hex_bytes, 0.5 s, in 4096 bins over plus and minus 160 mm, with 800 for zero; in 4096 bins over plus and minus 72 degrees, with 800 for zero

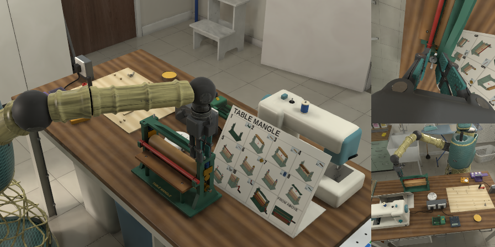R 39 953 1213, 0 100 0, 74 0 67, 24. Base. Camera 1204, -1 57 82, 100 1 0

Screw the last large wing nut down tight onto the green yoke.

9769395078077FA794C91800800800
